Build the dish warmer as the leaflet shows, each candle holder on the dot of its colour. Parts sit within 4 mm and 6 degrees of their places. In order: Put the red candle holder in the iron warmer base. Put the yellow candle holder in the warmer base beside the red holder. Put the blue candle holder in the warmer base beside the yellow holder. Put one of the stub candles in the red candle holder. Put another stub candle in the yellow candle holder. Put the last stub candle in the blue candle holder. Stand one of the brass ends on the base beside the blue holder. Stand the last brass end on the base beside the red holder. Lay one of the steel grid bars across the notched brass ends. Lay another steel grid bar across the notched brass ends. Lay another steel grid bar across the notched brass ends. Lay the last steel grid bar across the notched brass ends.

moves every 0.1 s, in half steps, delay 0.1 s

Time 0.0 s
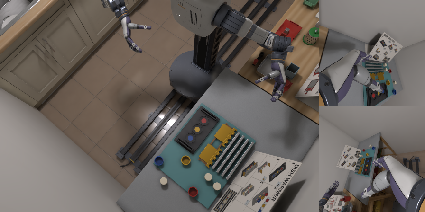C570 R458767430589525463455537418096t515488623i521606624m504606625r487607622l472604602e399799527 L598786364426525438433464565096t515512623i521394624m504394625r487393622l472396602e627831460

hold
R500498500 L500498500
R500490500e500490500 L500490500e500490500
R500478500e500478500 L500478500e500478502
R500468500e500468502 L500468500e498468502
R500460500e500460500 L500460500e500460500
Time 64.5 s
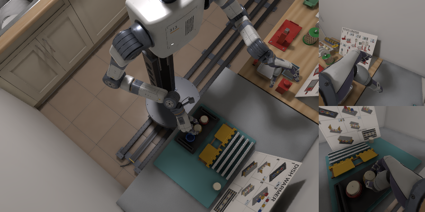C570 R520841336559580498497500400020t517522624i515569625m507545562r490543556l478542551e415797396 L621791375519578441402511483096t515512623i521394624m504394625r487393622l472396602e580793474

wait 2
Rt500509498i501491498
Rt499500500i500499500
Rt500498500i500502500
Rt500496500i500504500
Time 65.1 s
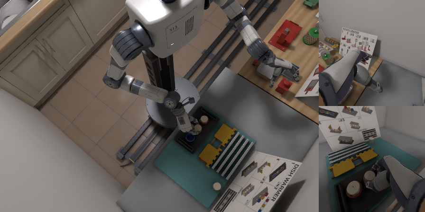C570 R520841336559580498497500400022t516521624i515571626m507545562r490543556l478542551e416798396 L621791375519578441402511483096t515512623i521394624m504394625r487393622l472396602e580793474

Rt500492500i500509500m500499503r500499502l500499501
Ri500508500m500499506r500497503l501497503
Rt499496500r500498506l500499504
Rt499500500m500500506r500499504l500499503
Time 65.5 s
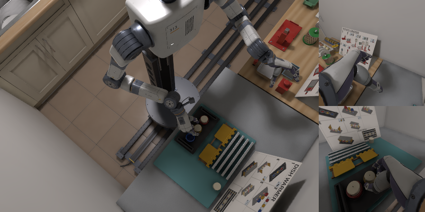C570 R520841336559580498497500400033t516513624i515579626m507544567r490540559l478540553e416798396 L621791375519578441402511483096t515512623i521394624m504394625r487393622l472396602e580793474

R498486499m500500506r500500503l500499506
R496464500r500500502e486494488
R494444490m500500503r500500502e485494473
R494430466r500500502
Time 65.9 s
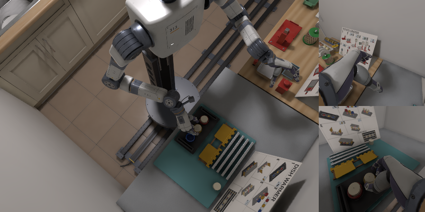C570 R519834335559580497496499400033t515514624i515580626m507544573r490540563l478539559e414797393 L621791375519578441402511483096t515512623i521394624m504394625r487393622l472396602e580793474

R498442439501502498500r500500502
R506472413r500500502
R511494400500502500500
R511500393l501500500e523498421
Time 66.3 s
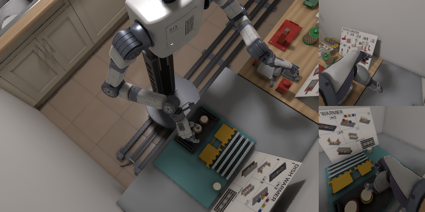C570 R520826318560580497495500400033t515514624i515580626m507544574r490540565l478539559e416797379 L621791375519578441402511483096t515512623i521394624m504394625r487393622l472396602e580793474

R511500393499502497500e522492422
R509500397499504497500e526490432
R509500397
R511500398500504500500
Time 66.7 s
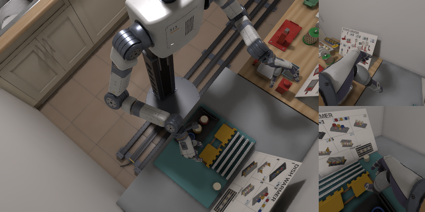C570 R522826295561579496493500400033t515514624i515580626m507544574r490540566l479539559e422795363 L621791375519578441402511483096t515512623i521394624m504394625r487393622l472396602e580793474

R512500396
R510500395500504500500
R515506398e542480439
R524520407499502497500e553482445
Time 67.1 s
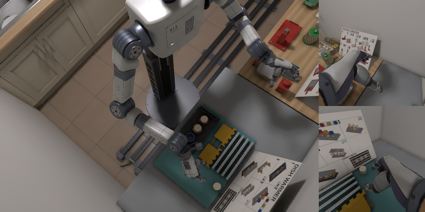C570 R525827272561579495491500400033t515514624i515580626m507544574r490540566l479539559e431791349 L621791375519579441402511483096t515512623i521394624m504394625r487393622l472396602e580793474

R529530429e556490463
R534538464500502500500e553500484
R528532488
R513516501
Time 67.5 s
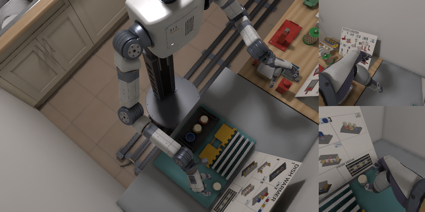C570 R531834262562579495490501400033t515514624i515580626m507544574r490540566l479539559e442790344 L621791375519579441402511483096t515512623i521394624m504394625r487393622l472396602e580793474

hold
hold
R500500500
hold
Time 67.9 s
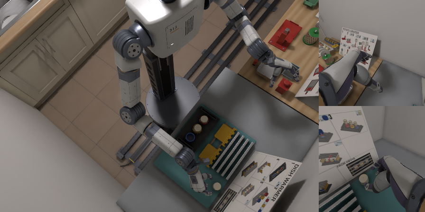C570 R532834262562579494490500400033t515514624i515580626m507544574r490540566l479539559e442790344 L621791375519578441402511483096t515512623i521394624m504394625r487393622l472396602e580793474

hold
R512516500
R522532499
R526540499499500502500
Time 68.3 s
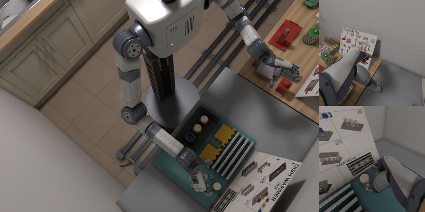C570 R534837262561579494490500400033t515514624i515580626m507544574r490540566l479539559e445791345 L621791375519578441402511483096t515512623i521394624m504394625r487393622l472396602e580793474

R527538497
R524532498
R519524499
R510514499
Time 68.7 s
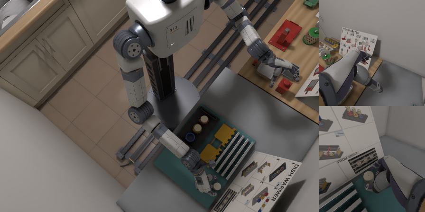C570 R539845261561579494490500400033t515514624i515580626m507544574r490540566l479539559e453791345 L621791375519579441402511483096t515512623i521394624m504394625r487393622l472396602e580793474

hold
hold
hold
Rt500505500i500495500
hold
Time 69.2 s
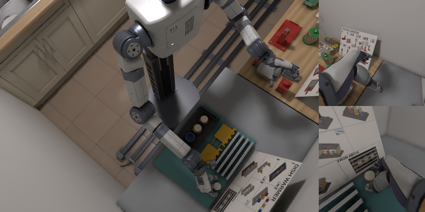C570 R539845261561579494490500400031t515515624i515579626m507544574r490540566l479539559e454791345 L621791375519578441402511483096t515512623i521394624m504394625r487393622l472396602e580793474

Rt500505500i500495500
Rt500504500i500495500
Rt500504500i500495500
Ri500495500
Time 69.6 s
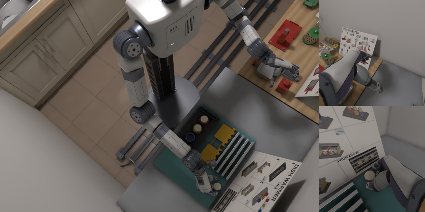C570 R539845261561579494490500400022t515521624i515572626m507544574r490540566l479539559e454791345 L621791375519578441402511483096t515512623i521394624m504394625r487393622l472396602e580793474

Rt500504500i500494500
Rt500505499i500494499
Rt500512498i501488497m500500497r500500497l500500498
Rt501517496i502483495
R502490501m500500497r500500497l501500497
R502470501t501519495i502483495m500500497r500500497l501501497
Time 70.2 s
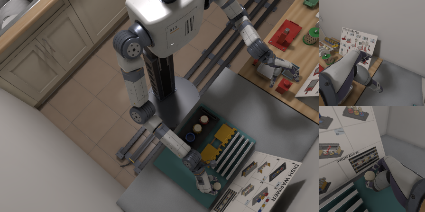C570 R540845261561579494490500400019t515522624i515569625m507544571r490540563l479539557e453791345 L621791375519578441402511483096t515512623i521394624m504394625r487393622l472396602e580793474

R499444502m500500497r500500497
R495420504m500500497r500500497l500500498e469492489
R489416524499498502500t502518496m500500497r500500497l500500498
R476434553500492504500
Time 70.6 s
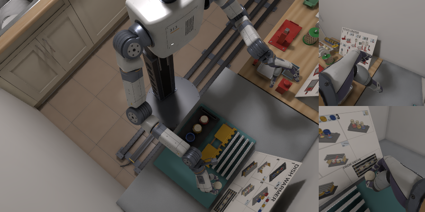C570 R538829263560579494490499400019t515523624i514569625m507544567r491540559l479539554e447790344 L621791375519578441402511483096t515512623i521394624m504394625r487393622l472396602e580793474

R466460579500490507500m500500497r500501498l500501498
R459482592499488509500
R456498597499486509500t501518496m500500497r499501498e424506535
R457502598499486509500e425500533
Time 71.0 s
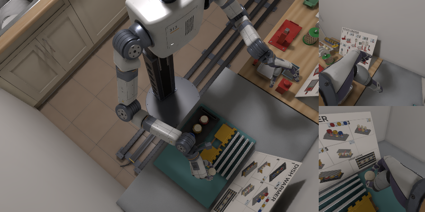C570 R530824282556583498499498400019t515523624i514569625m507544564r490541557l479540552e432793351 L621791375519578441402511483096t515512623i521394624m504394625r487393622l472396602e580793474

R457502598501488510500m500501499r499501499l500501499e432498534
R458502596501488510500e435494536
R457502598499486509500e435490536
R457502598499486509500r500502499
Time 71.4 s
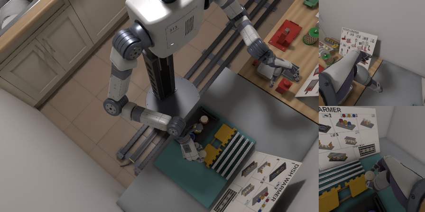C570 R520824304550587502508498400020t515523624i514569625m507545563r490542556l478541551e417791359 L621791375519578441402511483096t515512623i521394624m504394625r487393622l472396602e580793474

R458506593502488508500
R459518592502488508500
R469532570500490507500
R484546539
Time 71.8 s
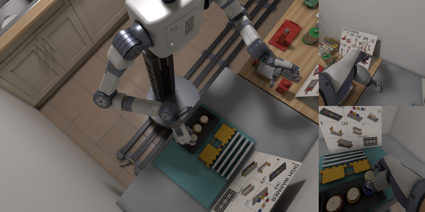C570 R511828323544590507516499401020t515523624i514569625m507545563r490543556l478541551e406789368 L621791375519578441402511483096t515512623i521394624m504394625r487393622l472396602e580793474

R495540516e493500512
R498522503502498501500e498498499
Re499498497
R501500498500500500500
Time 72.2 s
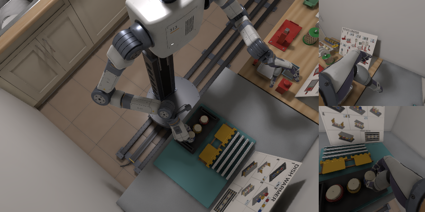C570 R511833325543590508518500402020t515523624i514569625m507545563r490543556l478541551e405789370 L621791375519578441402511483096t515512623i521394624m504394625r487393622l472396602e580793474

hold
hold
hold
R499502497
R498506496499500502500
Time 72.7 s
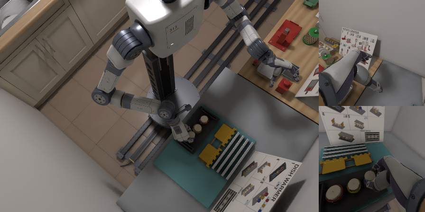C570 R511834325543590508517500402020t515523624i514569625m507545563r490543556l478541551e405789370 L621791375519578441402511483096t515512623i521394624m504394625r487393622l472396602e580793474

R499508497
R502508501
R504508500501500498500
R506508501501500494500
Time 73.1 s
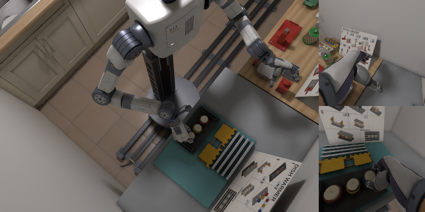C570 R511835324543590507518500402020t515523624i514569625m507545563r490543556l478541551e406790371 L621791375519578441402511483096t515512623i521394624m504394625r487393622l472396602e580793474

R500510500502500485500
R491512499503500479500
R487516499504500477500t500518495
R488516497504500481500
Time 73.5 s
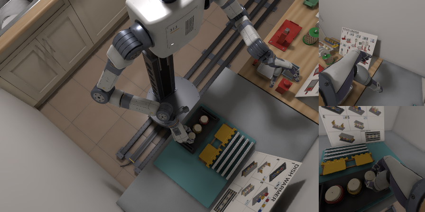C570 R511837324551585509518499402020t515523624i514569625m507545563r490543556l478541551e404789373 L621791375519578441402511483096t515512623i521394624m504394625r487393622l472396602e580793474

R494518499503500488500
R498516499501500494500
R500510500500500496500
hold
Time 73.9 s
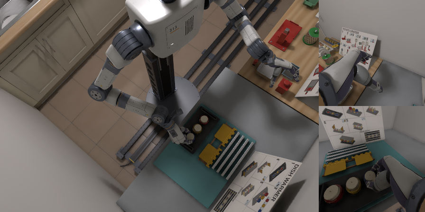C570 R510841324560579510518500402020t514523624i514569625m507545563r490543556l478541551e401788376 L621791375519578441402511483096t515512623i521394624m504394625r487393622l472396602e580793474

hold
hold
hold
Rt501509498i502491498
Rt500501500i500500501
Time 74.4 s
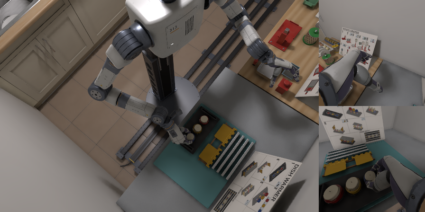C570 R510841324561579510518499402020t514523624i514569625m507545563r490543556l478541551e401788376 L621791375519578441402511483096t515512623i521394624m504394625r487393622l472396602e580793474

Rt500498500i500502500
Rt500496500i500504500
Rt501492500i500508499m500499503r500499502l500499502
Ri500508500m500499507r500496503l500499504
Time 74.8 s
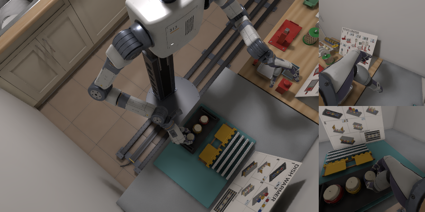C570 R510841324561579510518499402025t514519624i515573626m507545563r490543556l478541551e401788376 L621791375519578441402511483096t515512623i521394624m504394625r487393622l472396602e580793474

Rt501496500i500505500m500498507r500499505l500499503
Rm499500506r500499503l501499505
R498486499m499500505r500501505l501499504
R496464500r500499505l501499504e485486482
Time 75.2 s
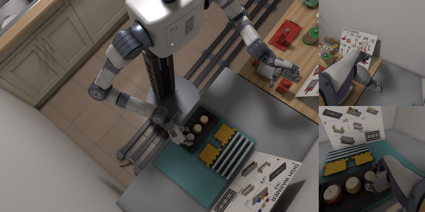C570 R510841324561579510518499402032t515514624i515579625m506543571r490541561l478540556e401788376 L621791375519578441402511483096t515512623i521394624m504394625r487393622l472396602e580793474

R495440497507500504500m500500502
R496420491516500509500r500500502
R503424488527498513500r500500501
R508446486539498520500r500500501
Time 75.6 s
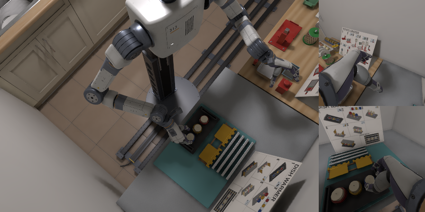C570 R509827323557580516517508402033t515514624i515579625m506543574r490540565l479539559e398781363 L621791375519578441402511483096t515512623i521394624m504394625r487393622l472396602e580793474

R513464485544498523500
R514470483546496524500
R517474482545500526500
R524476479541508528500
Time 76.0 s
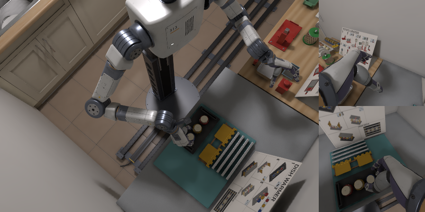C570 R511819321543579544514542410033t515514624i515579625m506543574r490540566l479539559e409778345 L621791375519579441402511483096t515512623i521394624m504394625r487393622l472396602e580793474

R533486475527518529500
R540498470506528529500
R541512473487534527500
R537520475473536523500
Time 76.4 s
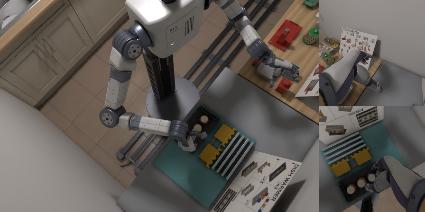C570 R518817315534580548489555417033t515514624i515579625m506543574r490540566l479539559e428782337 L621791375520579441402511483096t515512623i521394624m504394625r487393622l472396602e580793474

R534524478466536519500
R535526479462534517500
R535526479463532516500e567514504
R537528480465534517500e573510505
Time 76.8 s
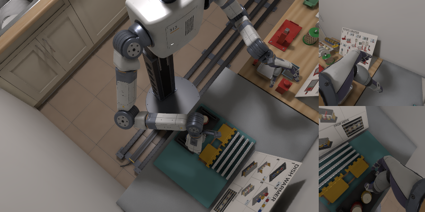C570 R525823309530594518460529413033t515514624i515579625m506543574r490540566l479539559e442786338 L621791375520578441402511483096t515512623i521394624m504394625r487393622l472396602e580793474

R537534480467534520500
R535546479472530525500
R529554482485522526500
R517556491502510524500
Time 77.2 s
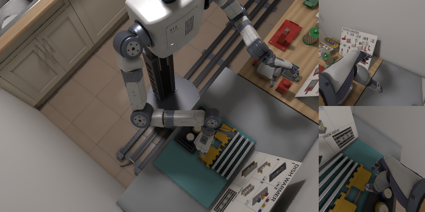C570 R533831304515598491438502422033t515514624i515579625m506543574r490540566l479539559e461787341 L621791375519579441402511483096t515512623i521394624m504394625r487393622l472396602e580793474

R506544497508504518500
hold
hold
hold
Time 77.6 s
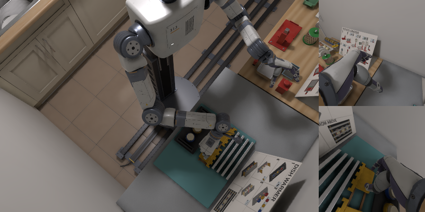C570 R534839303504600494435498424033t515514624i515579625m506543574r490540566l479539559e467787342 L621791375519579441402511483096t515512623i521394624m504394625r487393622l472396602e580793474

hold
hold
hold
Rt500497501i501504501m500500505
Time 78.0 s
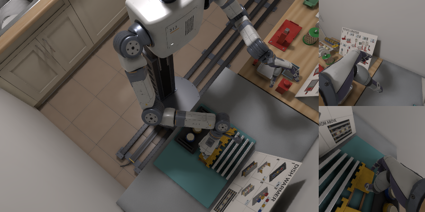C570 R534838303504600494435498424033t515514624i515579625m506543574r490540566l479539559e467787342 L621791375519578441402511483096t515512623i521394624m504394625r487393622l472396602e580793474

Rt500489501i503512501m499502521
Rt500481500i506521500m499523542
Rt501479498i506520498m500555544
Rt501484498i506512498m501553528
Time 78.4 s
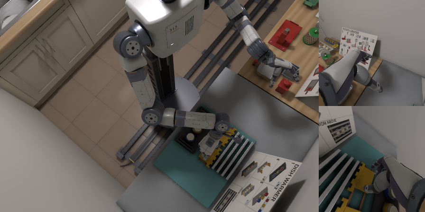C570 R534838303504600494435498424060t514500625i519597626m505554608r490540566l479539559e467787342 L621791375519578441402511483096t515512623i521394624m504394625r487393622l472396602e580793474

Ri504506498m501536509
Rm501518500
hold
hold
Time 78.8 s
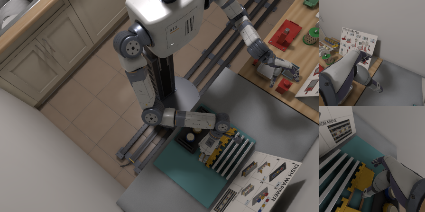C570 R534838303504600494435498424096t515488623i524605624m506604626r490540566l479539559e467787342 L621791375519578441402511483096t515512623i521394624m504394625r487393622l472396602e580793474

R501516498504498505500
R504530498510498510500
R506536497511500513500
R504534498511500513500
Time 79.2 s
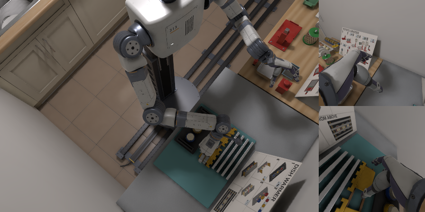C570 R534843303499600498436498423096t515488623i524606624m506606625r490540566l479539559e471786343 L621791375519578441402511483096t515512623i521394624m504394625r487393622l472396602e580793474

R499528497
R496520495
R496516495
R498514496
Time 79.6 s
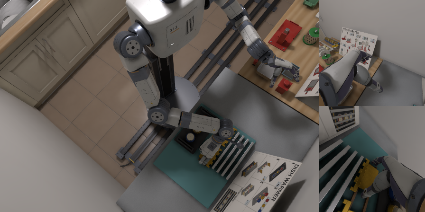C570 R533848302495600502436498423096t515488623i524606624m506606625r490540566l479539559e474786344 L621791375519578441402511483096t515512623i521394624m504394625r487393622l472396602e580793474

hold
R500502500
hold
hold
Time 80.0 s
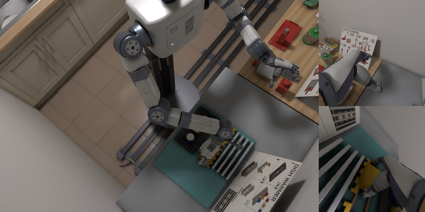C570 R533850302495600502436498423096t515488623i524606624m506606625r490540566l479539559e474786344 L621791375519578441402511483096t515512623i521394624m504394625r487393622l472396602e580793474

Rt500505501i500492501m500495500
Ri500490501
Ri500492501m500495500
Ri500499501m500495500
Rm500495500
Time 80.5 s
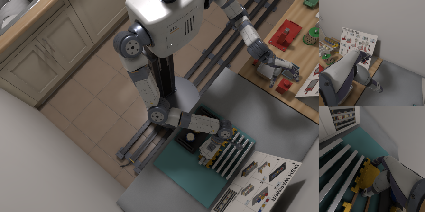C570 R533850301495600502436498423094t515491624i524599625m506601625r490540566l479539559e474786344 L621791375519578441402511483096t515512623i521394624m504394625r487393622l472396602e580793474

Rm500495500
Rt500510502i499493501m500498500
Rt500511502r500500498l500500499
Ri500493501m500498501l500501498
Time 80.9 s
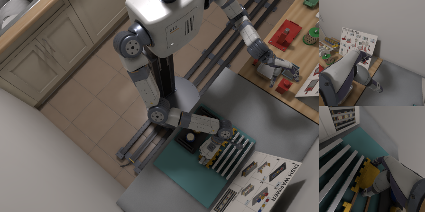C570 R533850301495600502436498423089t515495624i524599625m506598625r490540566l479539559e474786344 L621791375519578441402511483096t515512623i521394624m504394625r487393622l472396602e580793474

Ri500493501m500496501r500500498
Rt500508501i500492501m500495500r500501498l500500498
Rt500509501i500491501m500494500r500501498
Rt500511501m500494500r500501498l501500498
Rt500513501i500490501m500493500
Rt500514501m500492500r500500499
Rt500515501i499489501m500491500r500500499
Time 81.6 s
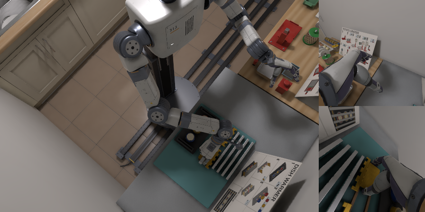C570 R533850301494600502436498423086t515497624i524598625m507598625r490541561l479540555e474786344 L621791375519578441402511483096t515512623i521394624m504394625r487393622l472396602e580793474

Rt500516501i499488501l500501499
Rt500518502m500490501r500500499
hold
R503500502503500499500t500520501i499487501m500489500r500501498l500500499
R503496502t500521501i499486502m499488500
R502494501501500498500t500523501
R498488499499500497500
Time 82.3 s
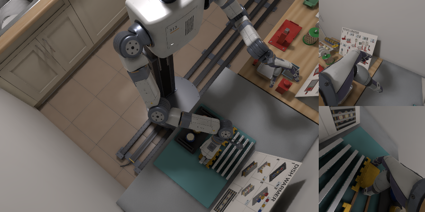C570 R534849302495600503436499423086t515497624i524597625m506597625r490542559l479540554e474786344 L621791375519579441402511483096t515512623i521394624m504394625r487393622l472396602e580793474

R498482499498500496500t501526501i500485501m500487500l500500499
R500474500495500493500e481498489
R497468501492500491500t501528500i499484501m500486499r499500499l500501499
R497460501489500487500t501530500i499484501
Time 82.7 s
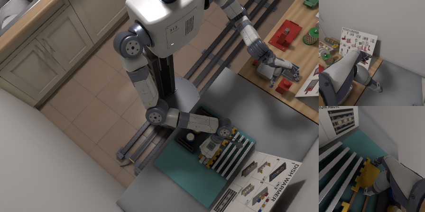C570 R533844302500600499436499423085t515496624i524596625m506597625r490542559l478541553e470786342 L621791375519578441402511483096t515512623i521394624m504394625r487393622l472396602e580793474

R496460502487500486500
R497472501492500491500t501533500i499483501m500485499r500501499l500500499
R499492502498500496500
R502498501t501535499i499481501m500484499r500501498
